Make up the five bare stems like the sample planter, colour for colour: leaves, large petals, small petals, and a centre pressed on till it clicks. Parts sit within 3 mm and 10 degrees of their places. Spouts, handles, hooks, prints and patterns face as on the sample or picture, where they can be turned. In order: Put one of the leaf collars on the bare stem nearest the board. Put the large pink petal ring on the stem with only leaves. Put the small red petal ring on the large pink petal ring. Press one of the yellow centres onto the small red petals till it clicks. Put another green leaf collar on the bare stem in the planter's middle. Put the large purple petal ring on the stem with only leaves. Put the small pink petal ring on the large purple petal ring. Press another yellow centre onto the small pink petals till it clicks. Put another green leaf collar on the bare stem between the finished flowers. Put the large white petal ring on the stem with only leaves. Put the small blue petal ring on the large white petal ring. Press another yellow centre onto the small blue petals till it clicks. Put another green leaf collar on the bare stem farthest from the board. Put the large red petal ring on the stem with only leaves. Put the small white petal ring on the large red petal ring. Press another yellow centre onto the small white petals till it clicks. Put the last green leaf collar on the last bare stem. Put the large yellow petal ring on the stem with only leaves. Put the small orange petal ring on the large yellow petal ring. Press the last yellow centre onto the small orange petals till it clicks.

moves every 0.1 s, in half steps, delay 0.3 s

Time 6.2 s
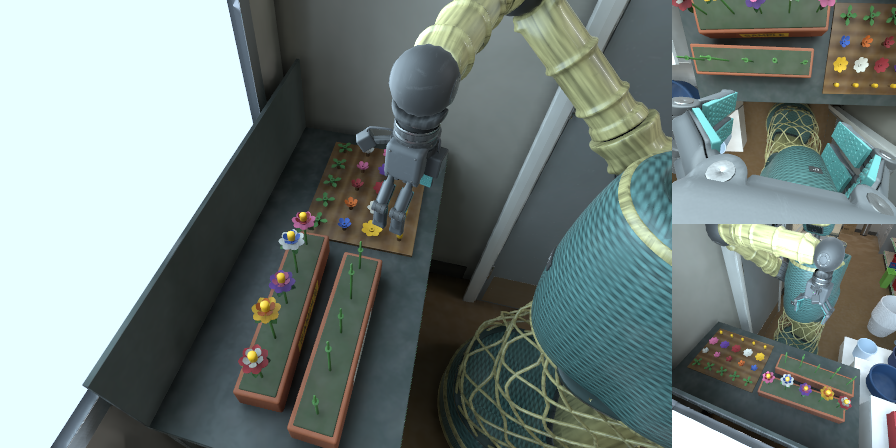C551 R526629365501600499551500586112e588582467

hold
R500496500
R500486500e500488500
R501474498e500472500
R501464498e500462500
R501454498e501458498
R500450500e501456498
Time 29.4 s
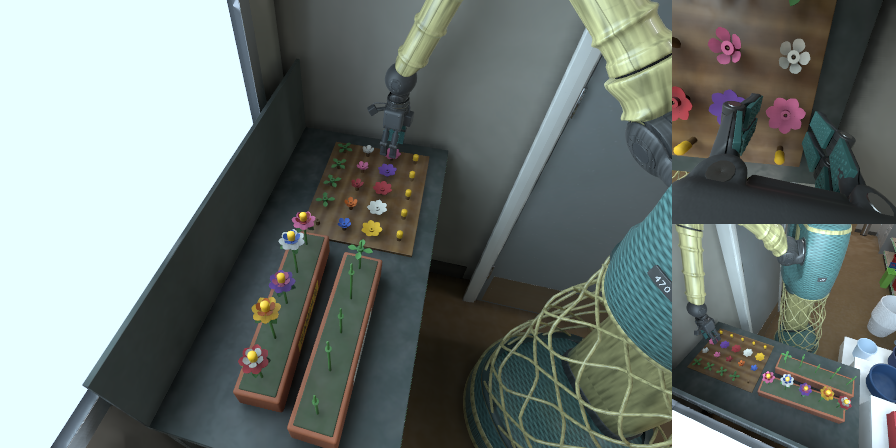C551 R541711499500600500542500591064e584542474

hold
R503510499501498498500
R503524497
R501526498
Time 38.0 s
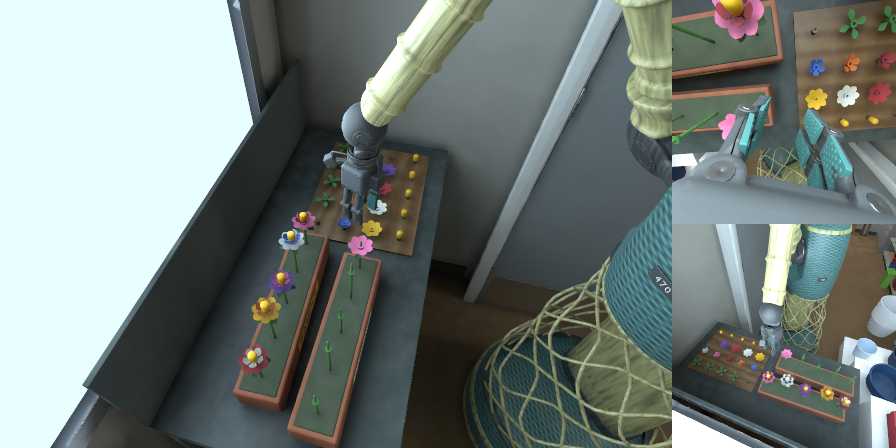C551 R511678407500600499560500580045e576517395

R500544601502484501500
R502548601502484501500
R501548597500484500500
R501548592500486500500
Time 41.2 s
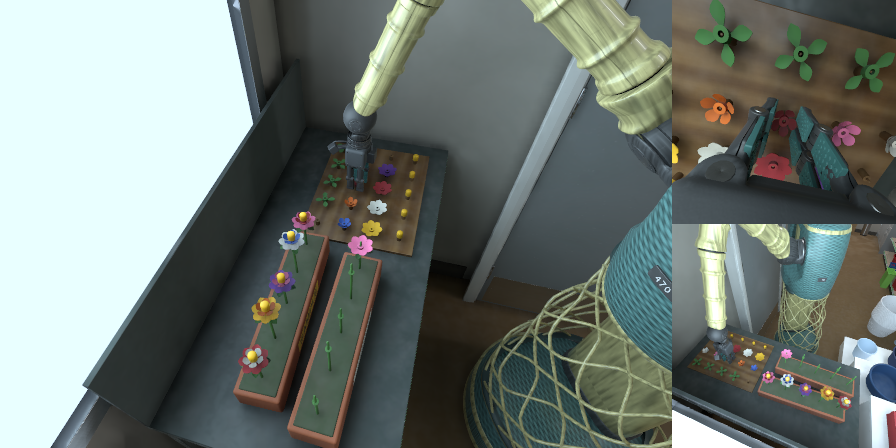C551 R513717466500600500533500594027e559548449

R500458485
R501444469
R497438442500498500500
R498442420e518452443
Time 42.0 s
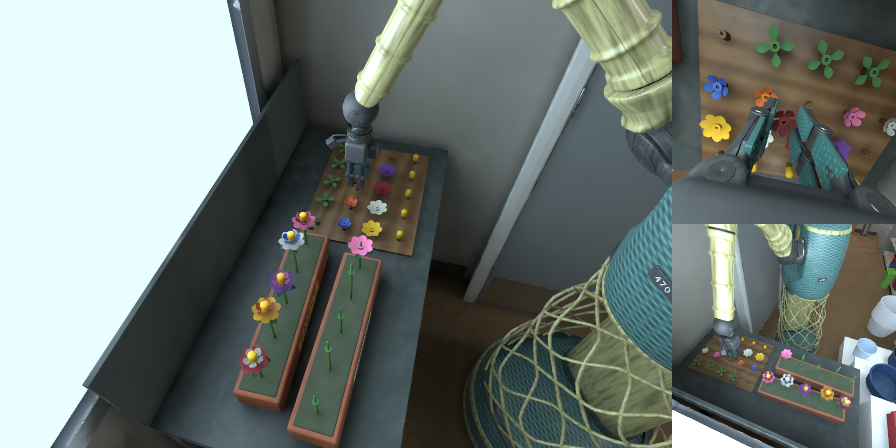C551 R512699449500600500532500595027e566534435

R495456394
R495456396498498499500
R494454398498496499500
R495454400
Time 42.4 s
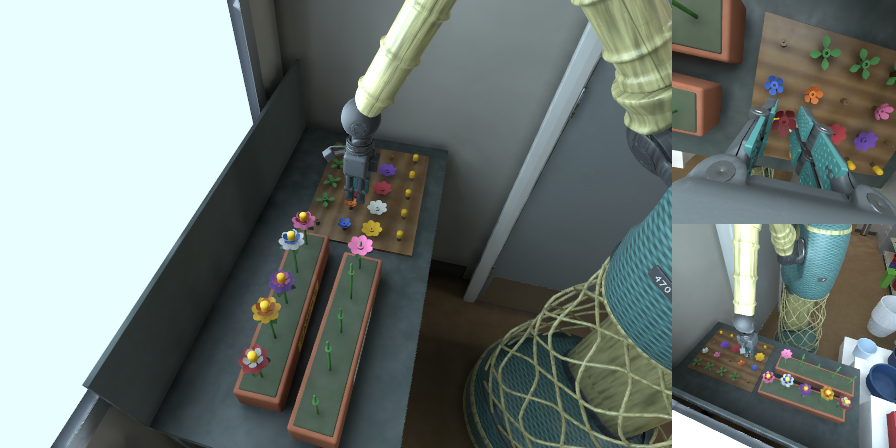C551 R510690426500600501531499595027e568526417

R494452404500498500500
R495452408
R496456419498498499500
R497462434
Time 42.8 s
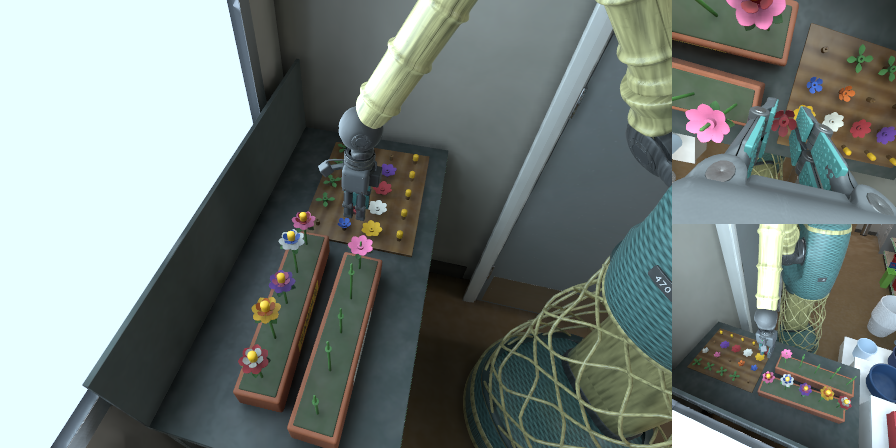C551 R509681407500600501529499596027e572521406

R499474449
R497484461
R498498474
R500508487
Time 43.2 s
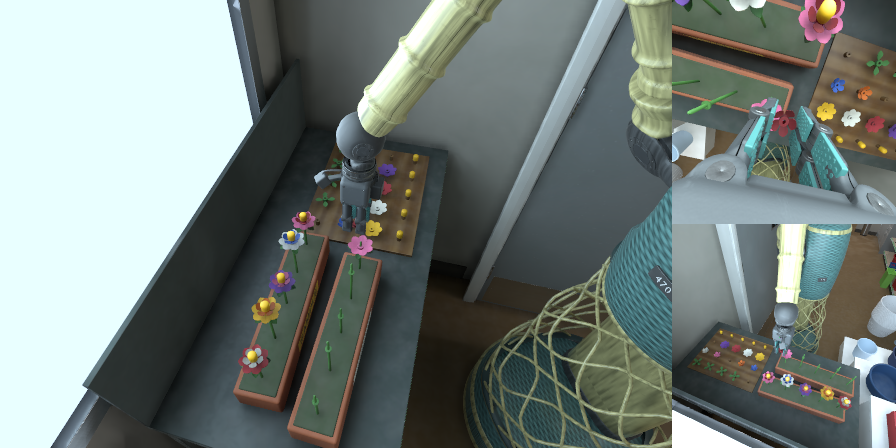C551 R508672390500600501528499596027e578516393

R499508496
hold
R500500500
hold
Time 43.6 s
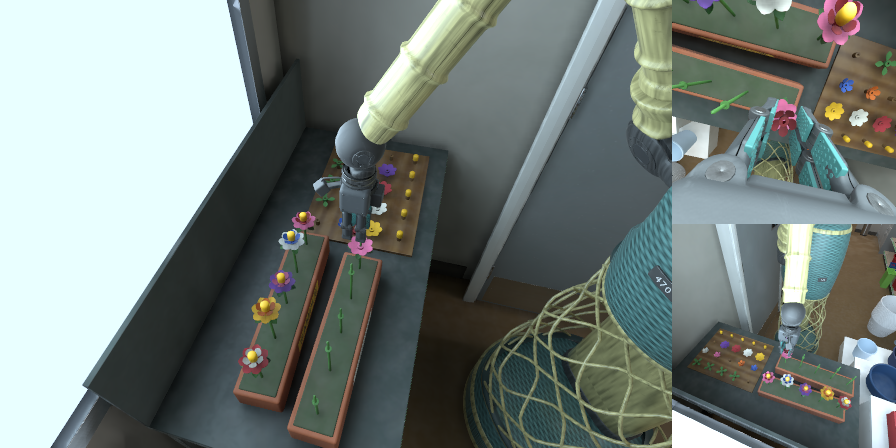C551 R508672385500600500528500596027e579516390

hold
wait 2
R500500500
hold
hold
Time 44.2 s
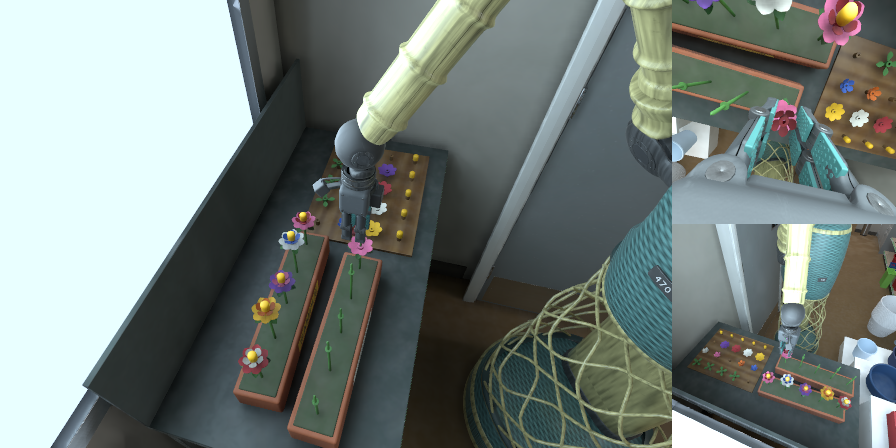C551 R508672385500600500528500596027e578516390

hold
R507502498500498500500
R511506497500494500500
R514508496500494500500
R514510496500496500500
R510514495
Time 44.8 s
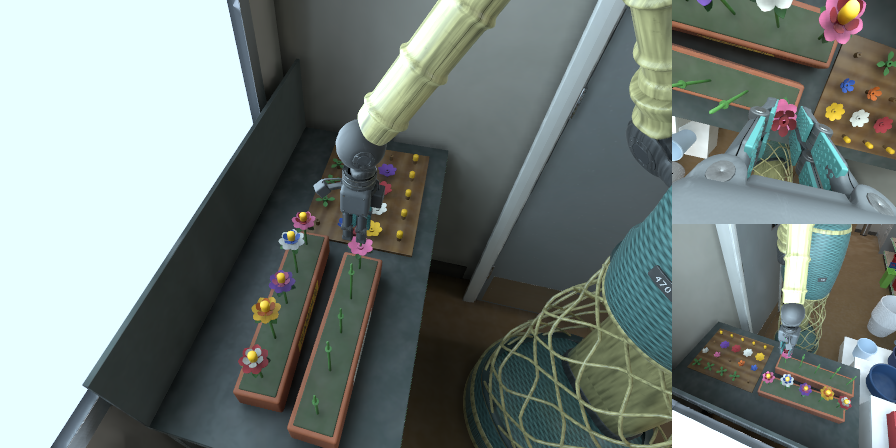C551 R509673385500600500526500597027e578516390

R505516497500498500500
R501520498
R500520500
R500512500
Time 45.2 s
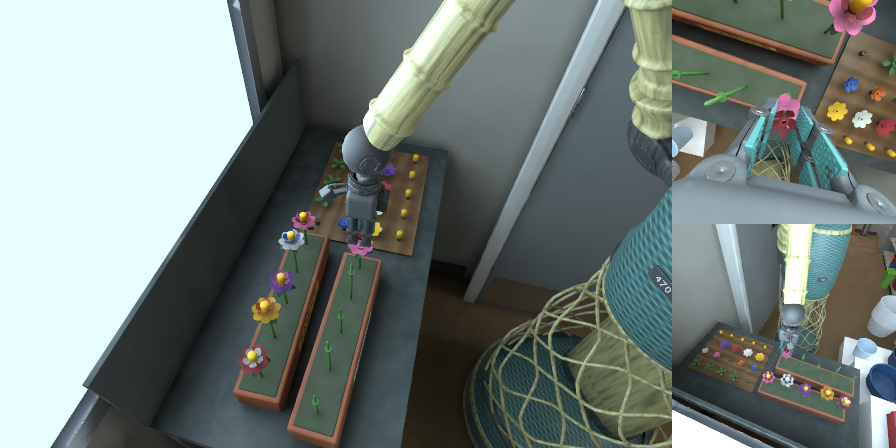C551 R511676384500600500524500597027e577517390

hold
hold
R500500500
R501502498
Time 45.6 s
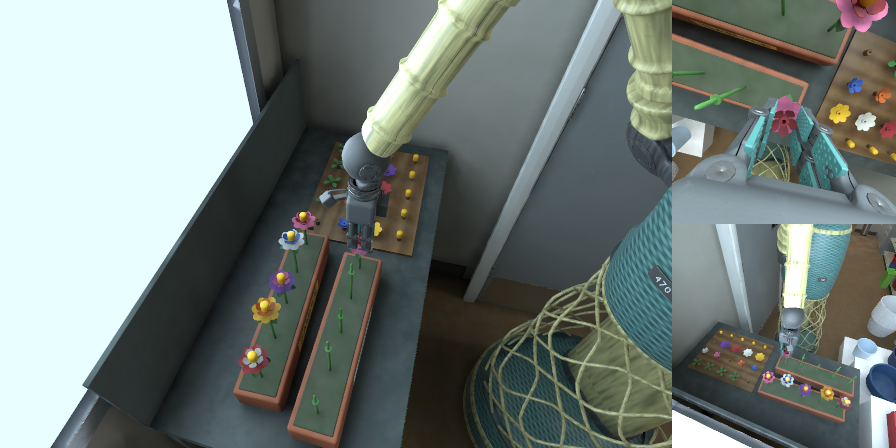C551 R511679384500600500524500597029e575518390

R500508500
R500512500
R500512500
R500510500500500500510
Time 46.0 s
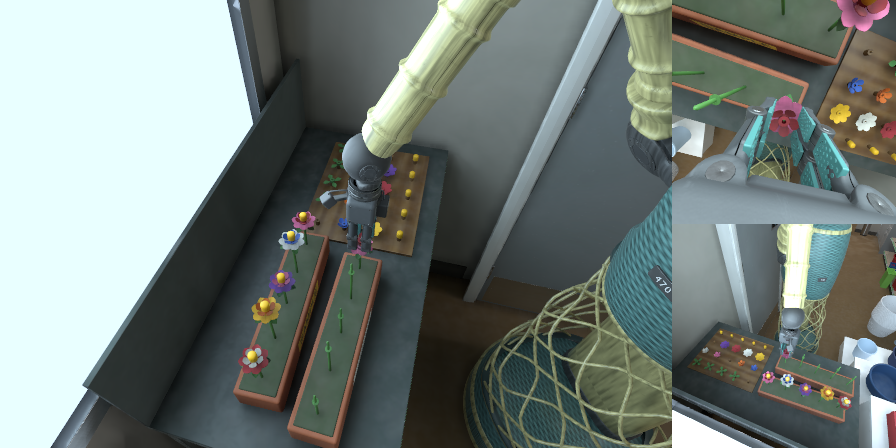C551 R511679384500600500524500597032e575519390

hold
R500502500500500500513
hold
hold
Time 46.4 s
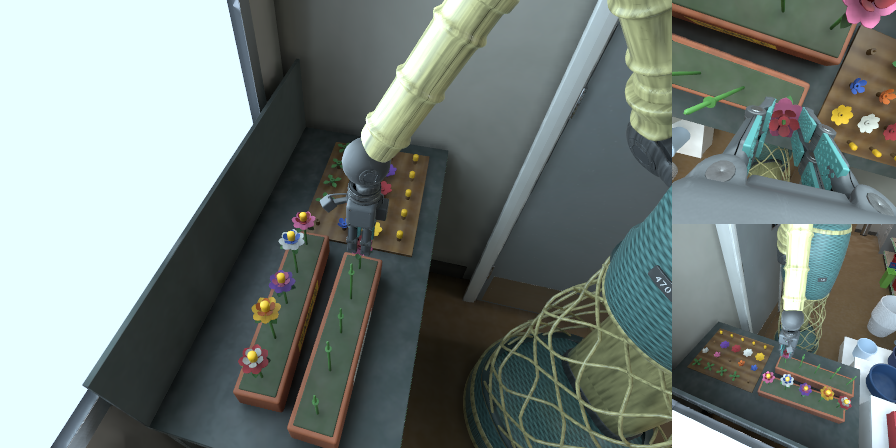C551 R511682384500600500524500597039e573520390

R501498498
hold
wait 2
R502484501
R505470506
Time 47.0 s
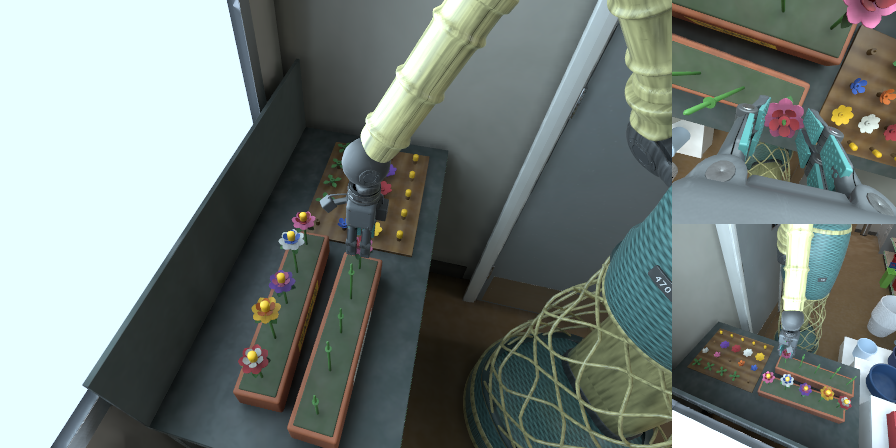C551 R511682384500600500524500597046e573520390

R517466518
R532472533500500500481
R548490555
R560512571500502500500
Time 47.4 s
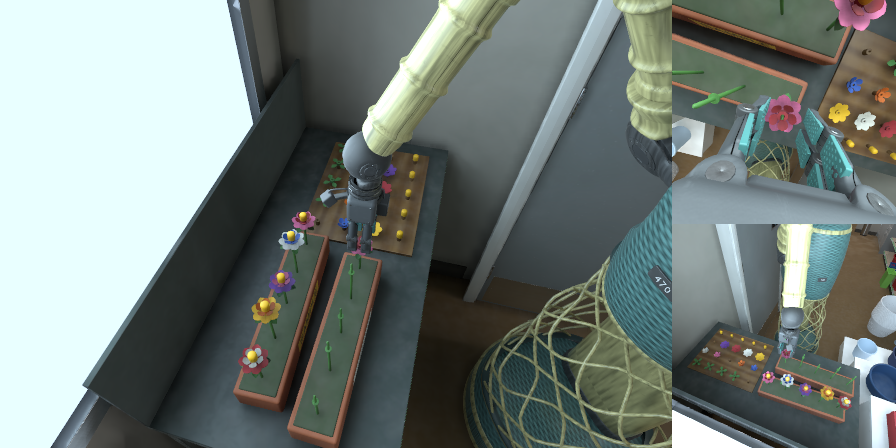C551 R513677386500600500524500597046e577517391

R564536577
R563550574503502499500
R557562566503502499500
R549568557500502500500
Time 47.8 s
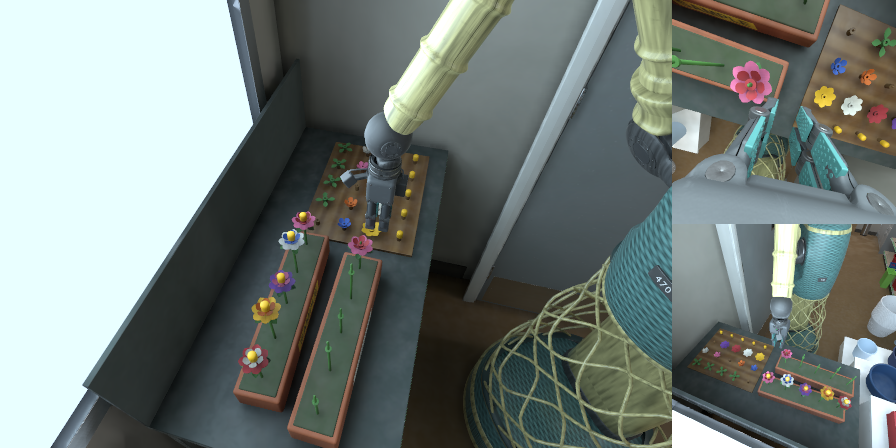C551 R525679400500600499524501597027e581514401

R541574549500502500500
R534576540
R521572526503502499500
R516568515
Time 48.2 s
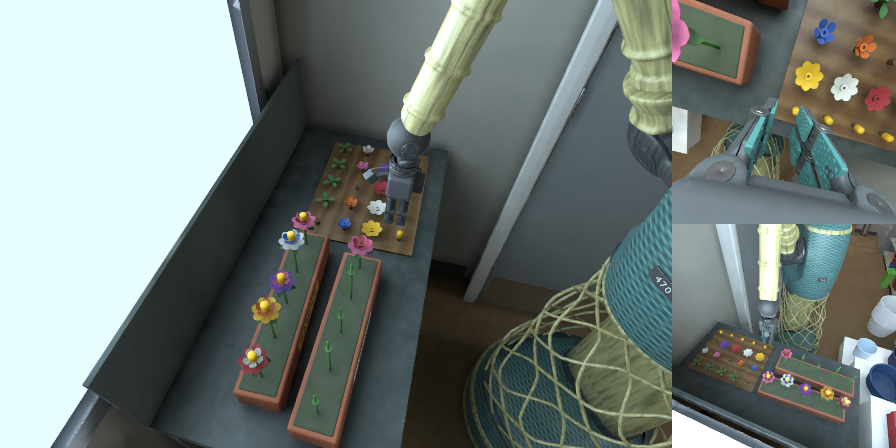C551 R535691412500600500526501597027e576518409

R508550509
R503532503
R502514501
hold
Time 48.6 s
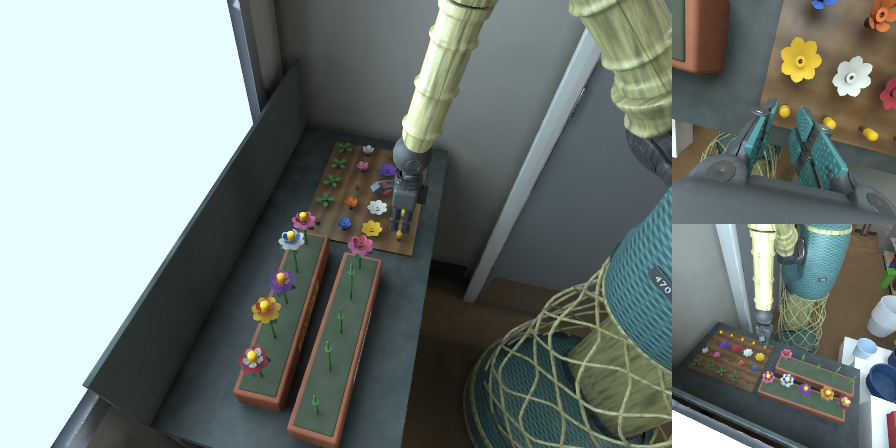C551 R540707417501600500527499596027e564529414

hold
hold
R501514498499502502500
R501528496497502501500
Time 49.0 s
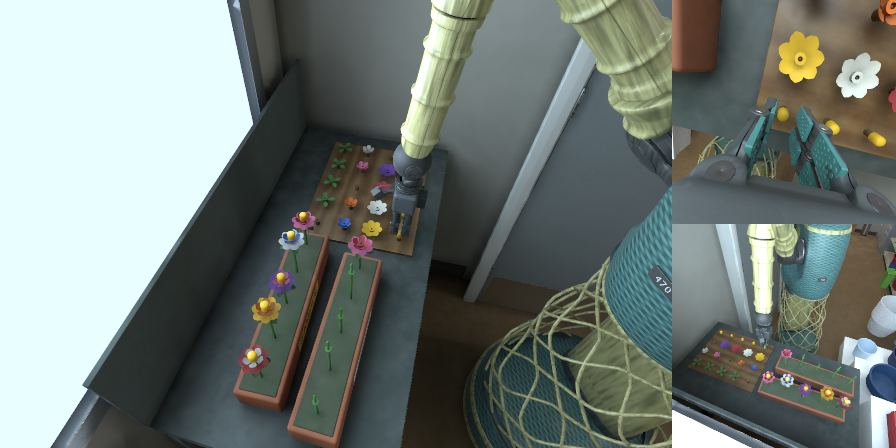C551 R540710418500600501527499596027e560533414

R503530499
R500524500
R501512498
hold
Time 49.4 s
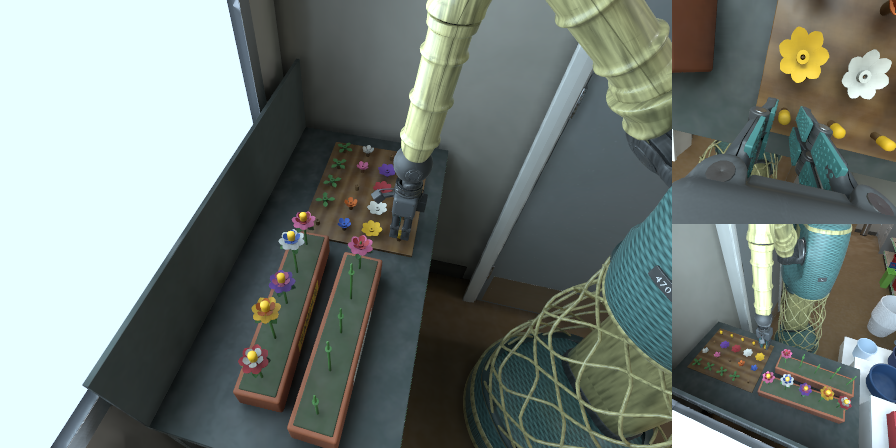C551 R540714418500600499528500596027e557537416

hold
R502500501500500500473
hold
hold
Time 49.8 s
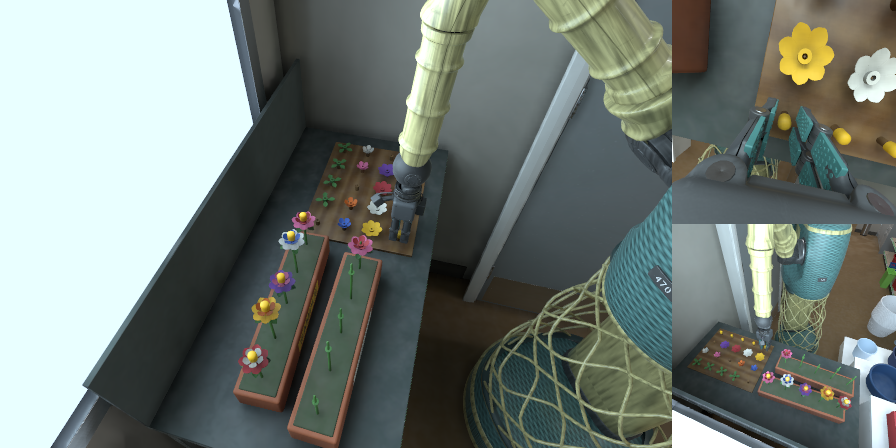C551 R540716417500600500528501596027e556538416

hold
hold
hold
hold
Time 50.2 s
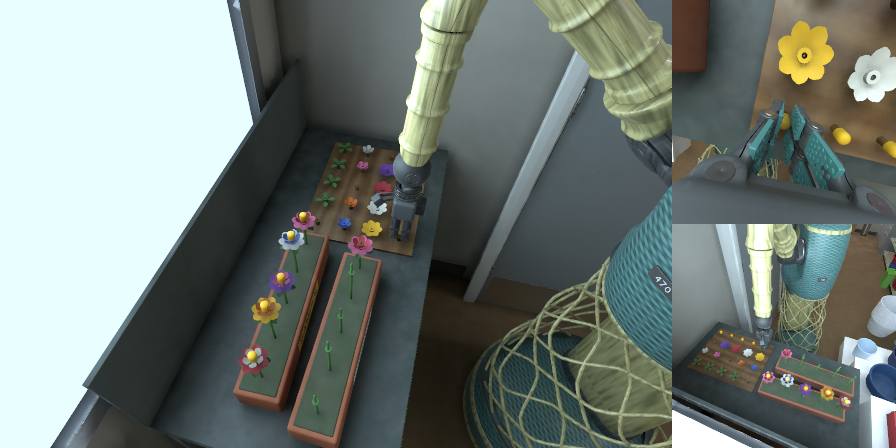C551 R540716417500600500528500596012e555538416

hold
R501490498
R499478497
R495456494
R490436486
R475422473
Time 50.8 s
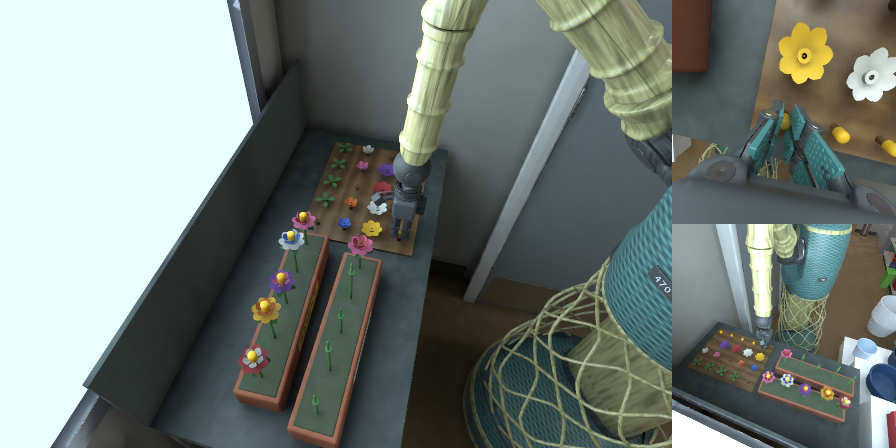C551 R540714417500600499528501596012e557536416

R464416460
R456418453
R451422447
R448426444e543464463
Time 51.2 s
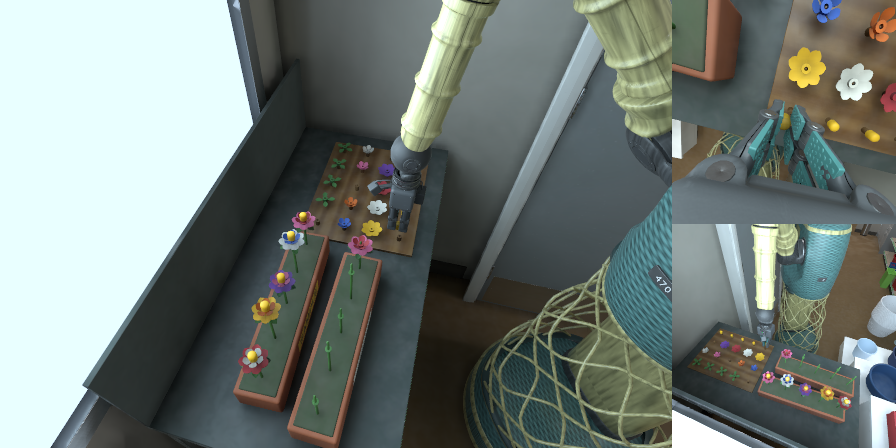C551 R535698412500600500528500596012e569524410

R446430444e537472468
R448436444e529478467
R448440444e523484467
R455454450e513490471
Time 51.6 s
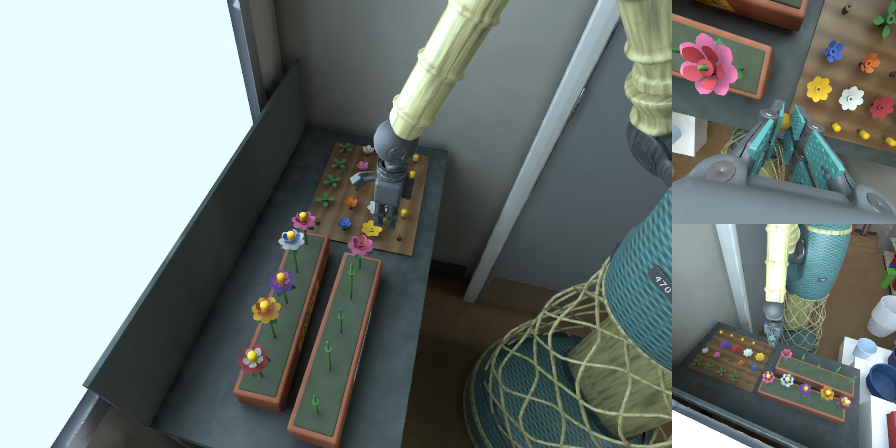C551 R525683402500600500528500596012e576517402

R461466458e507496477
R470480468e499502483
R476492476e493504487
R486506485e490508493
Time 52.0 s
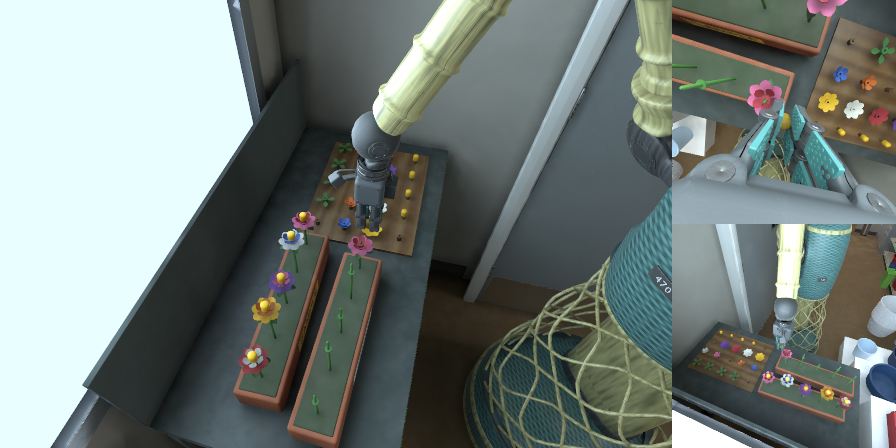C551 R514672390500600500528500596012e581514395

R492512491e490508497
Re494504500
hold
hold
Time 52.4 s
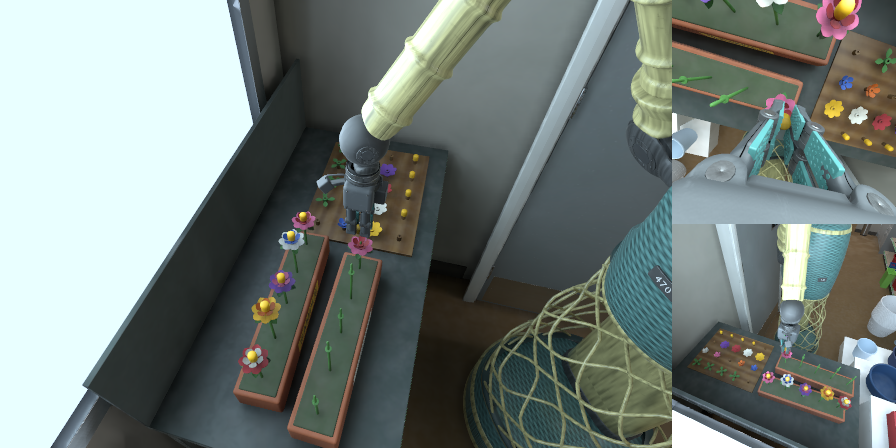C551 R510671386500600500528500596012e580514391

hold
R503504497
R506506495
R506510495
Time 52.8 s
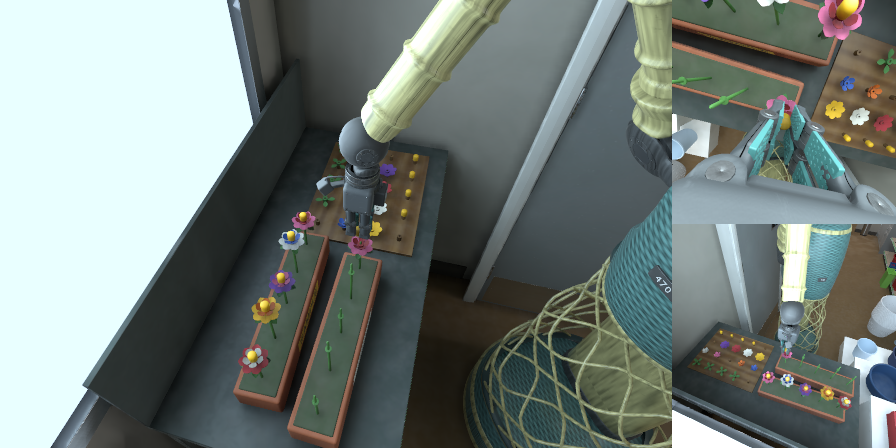C551 R510672386500600499528501596012e579515391

R506512495
R504514495
R503516497
R501518498
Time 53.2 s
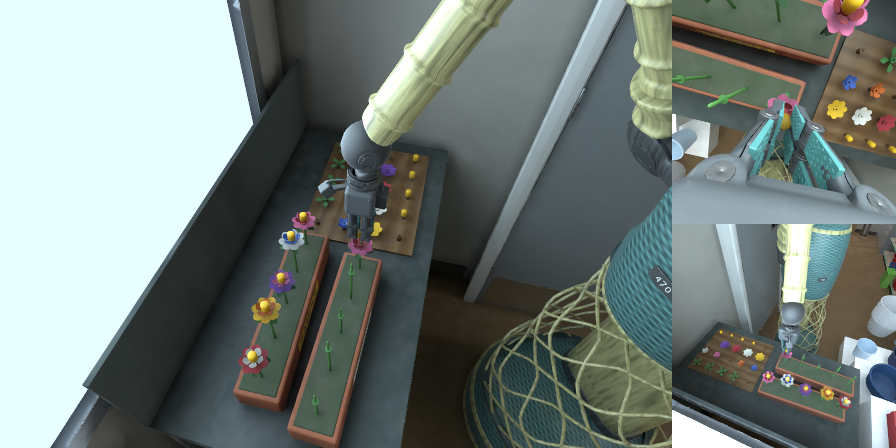C551 R511673385500600499528501596012e579515391

R500520500
R500520500
R500518500
R500518500
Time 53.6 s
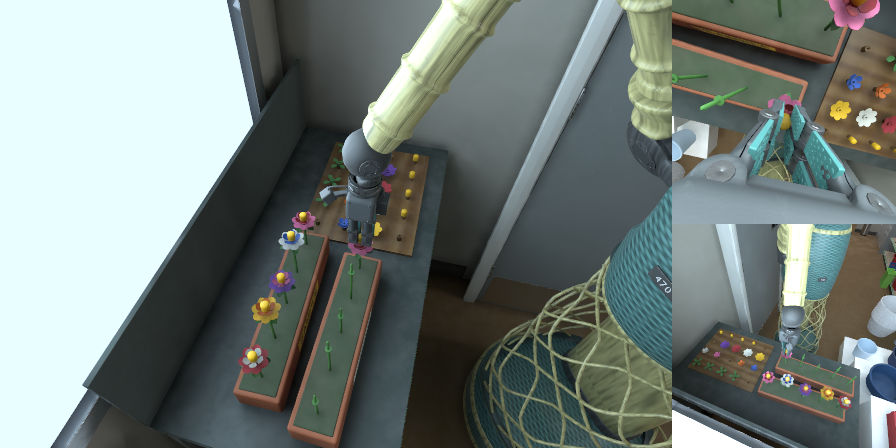C551 R511678384500600499528500596012e576518390

R500520500
R500524500
R500526500
hold
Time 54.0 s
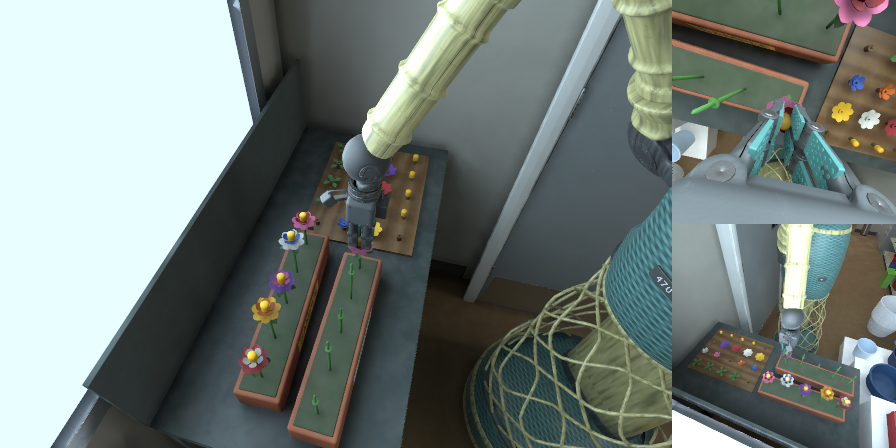C551 R511679384499600500528501596012e574519390

hold
R500516500
R500506500
R500500500
R500498500
R500496500
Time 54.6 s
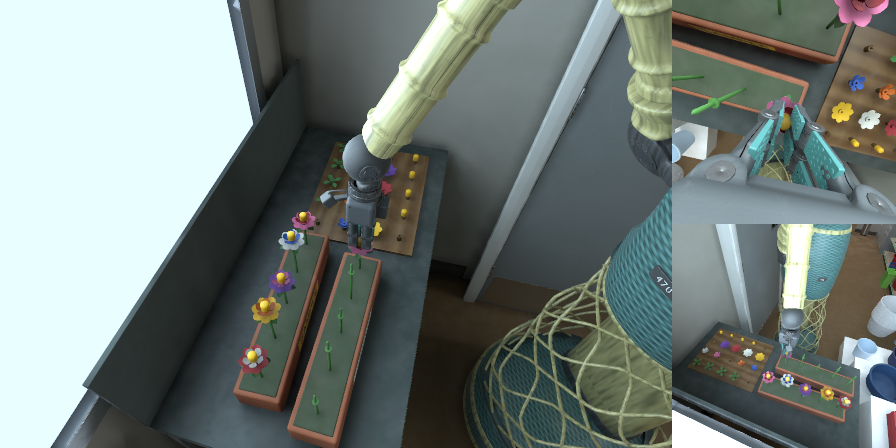C551 R511680384500600499528501596012e574519390

hold
hold
R500496500500500500515
hold
hold
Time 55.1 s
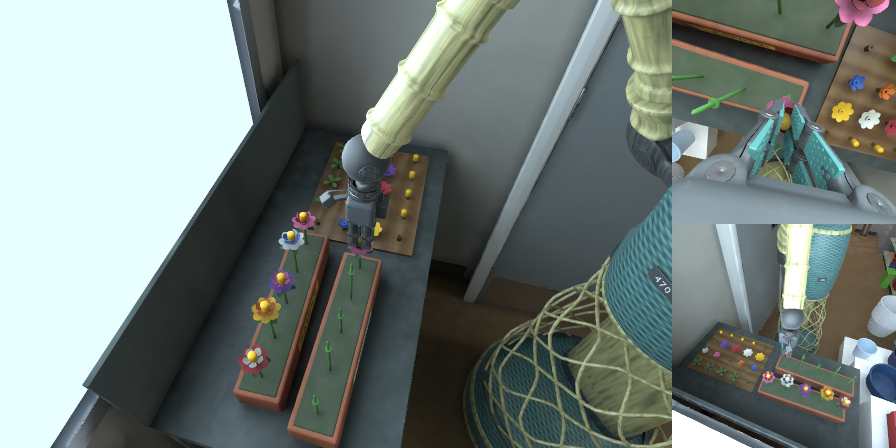C551 R511680384500600499528500596012e575519390

hold
hold
hold
R502486501
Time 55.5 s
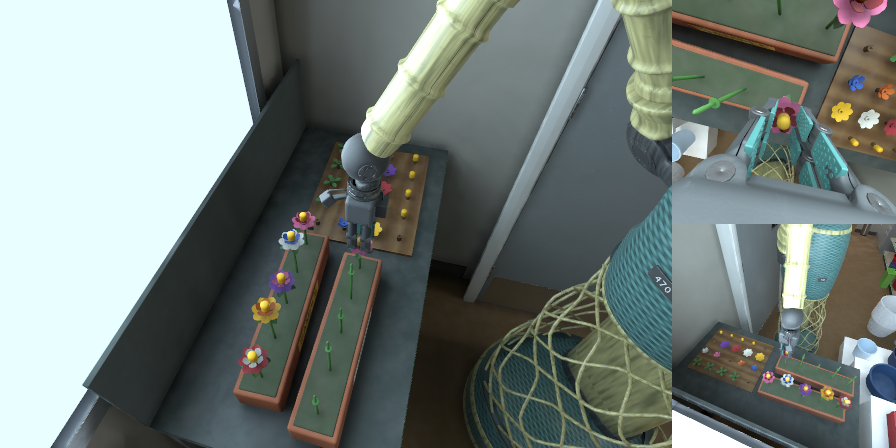C551 R511679384500600499528501596027e575519390

R501472504
R498466518
R493470537500502500527
R486486565
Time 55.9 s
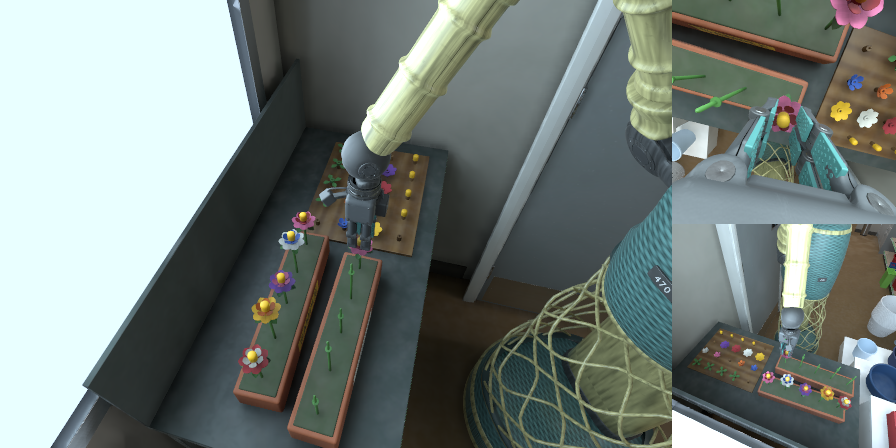C551 R511676385500600499528501596027e577517390

R482502586500504500500
R480516597502506501500
R480526598502506501500
R480532597502504501500
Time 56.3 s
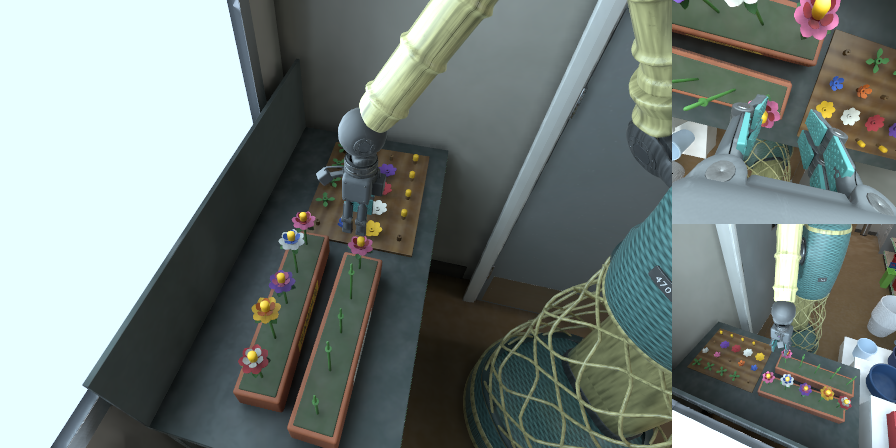C551 R508673398500600499529501596054e578516400

R480536598500506500500
R480540598500506500500
R480542597502506501500
R479542594502506501500
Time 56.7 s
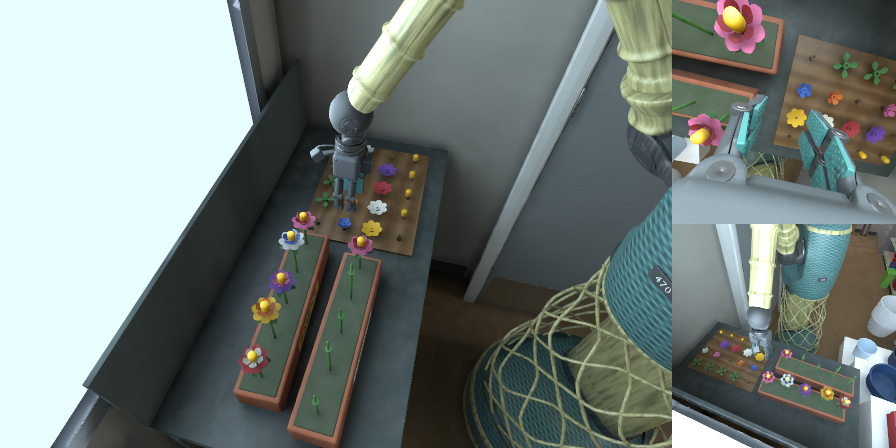C551 R504678417500600500533500595054e573520409

R480544592502508501500
R482546591502508501500
R482548593502506501500e476548564
R482548584501504503500
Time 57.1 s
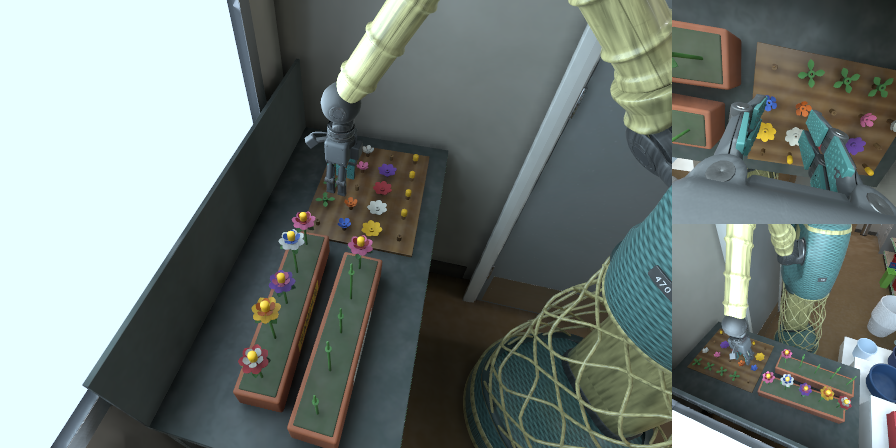C551 R500688439500600499537500593054e567528424

R484548577501504503500
R486542565502504501500
R488540551502504501500
R493538537
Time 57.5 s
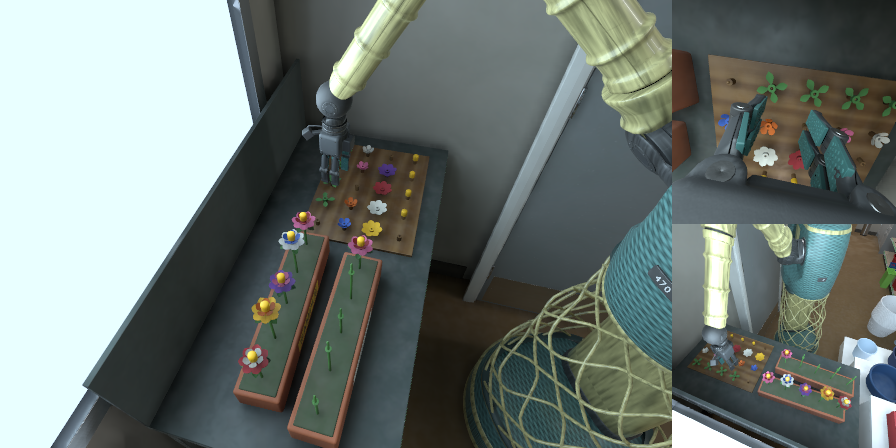C551 R496700461500600500542500591054e560542441

R496538528500502500500
R497530518
R498522506
R500510500
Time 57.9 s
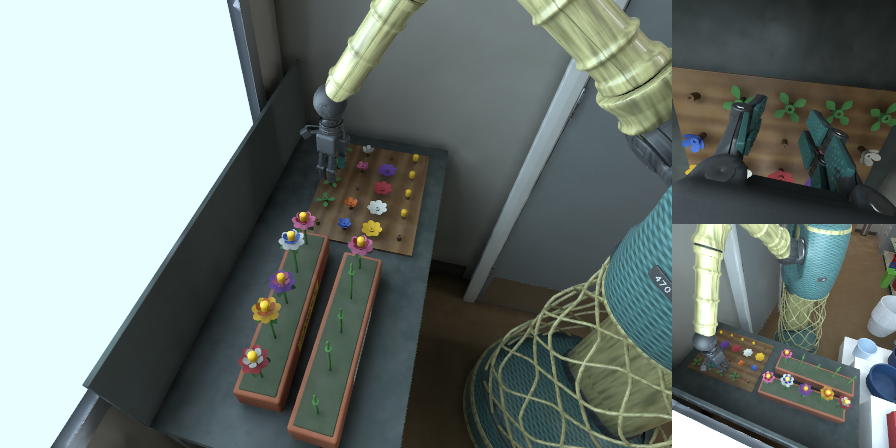C551 R494709470500600500544500590054e557550447

hold
hold
hold
hold
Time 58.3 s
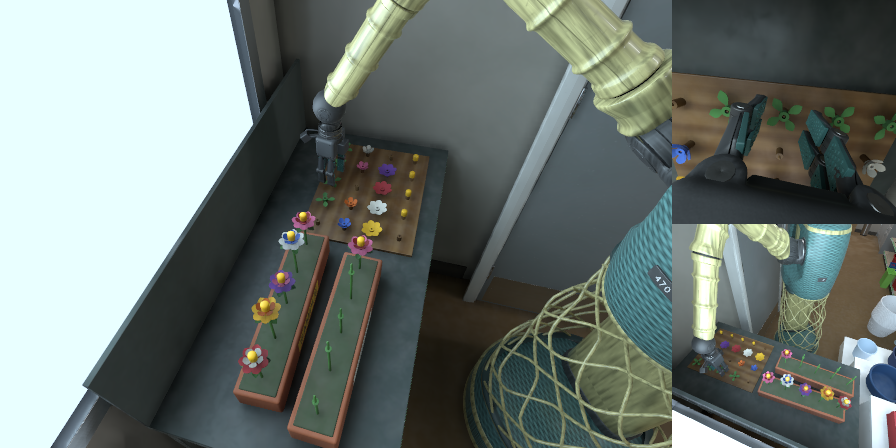C551 R493712471500600500544500590054e555553448

hold
R501498498
R501498496
hold
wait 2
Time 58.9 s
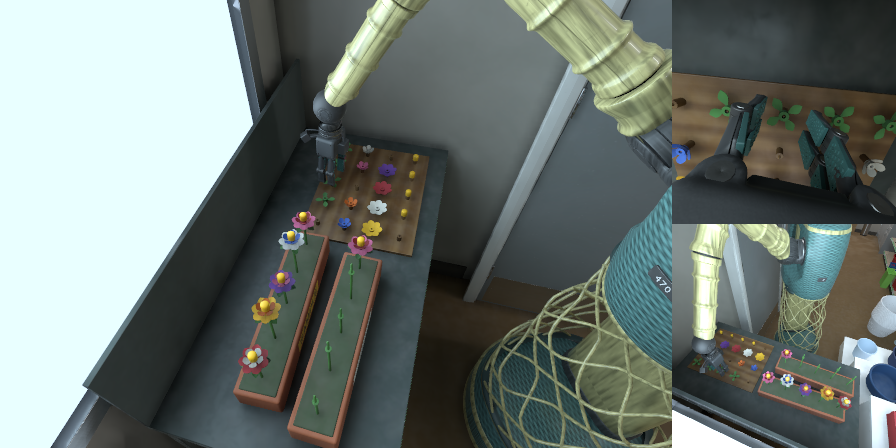C551 R493712471500600500544500590054e555553448

R502508501
R502518501
R500526500
R501528498
R503522499
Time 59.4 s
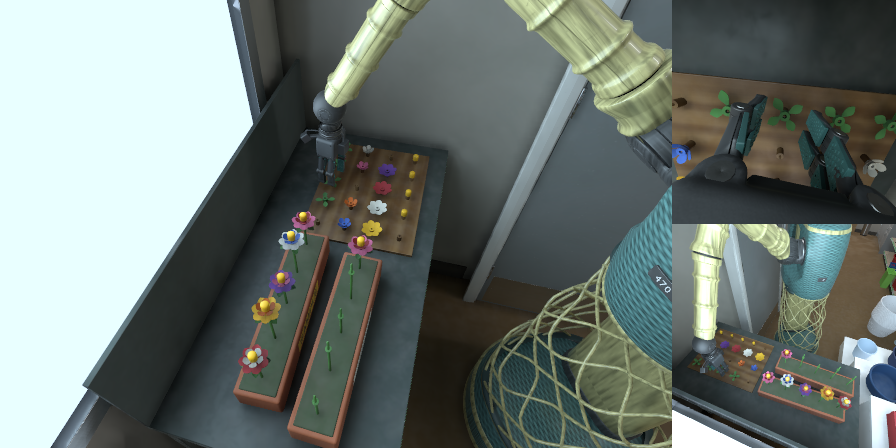C551 R494713471500600500544500590054e555554448

R501514498
hold
R501500498
R501498498499500502475
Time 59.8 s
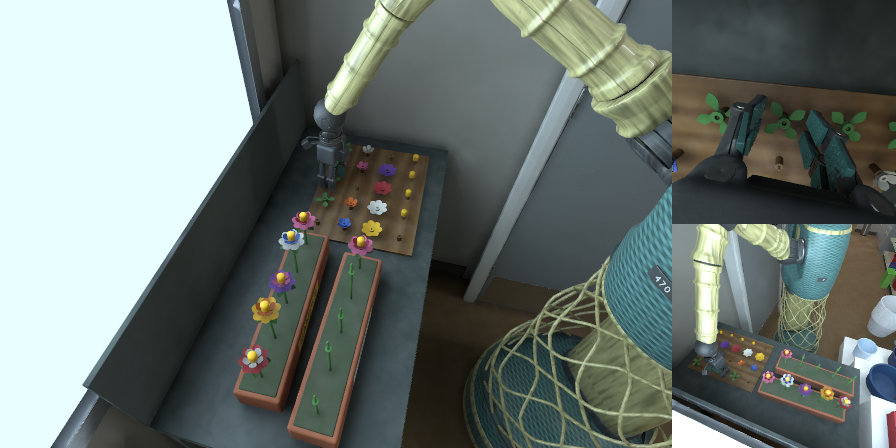C551 R494719471500600500544500590054e553557449

hold
hold
hold
hold
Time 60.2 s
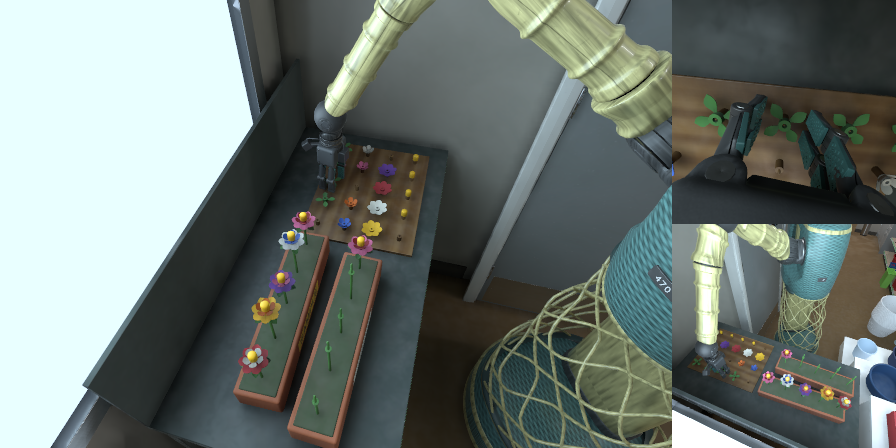C551 R494720471500600500544500590054e553558449

hold
hold
hold
R501490498
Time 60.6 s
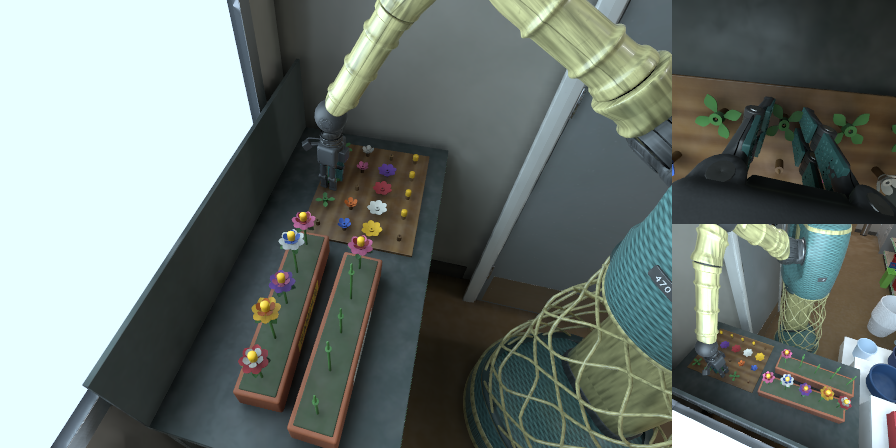C551 R494719471499600500544500590034e553558450

R501478496
R502460486500502500500
R503444471503504499500
R503436449503506499500
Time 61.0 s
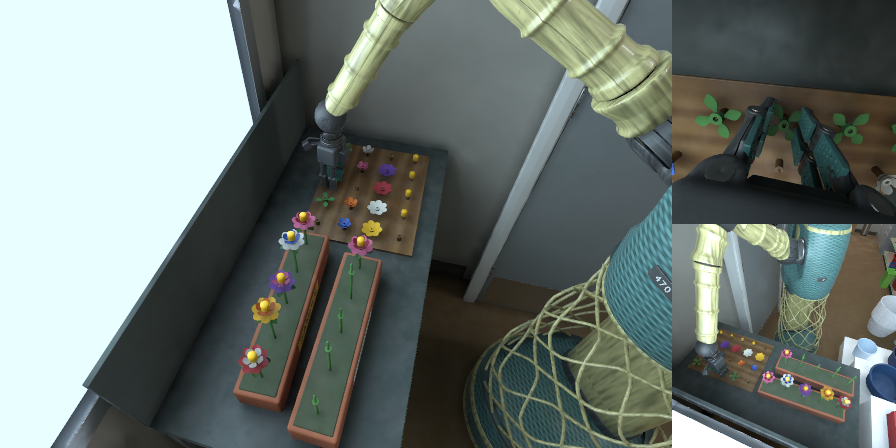C551 R494719471499600500544500590032e553557449

R506432428500508500500
R505434416500510500500
R505440411498512499500
R504444407498512499500
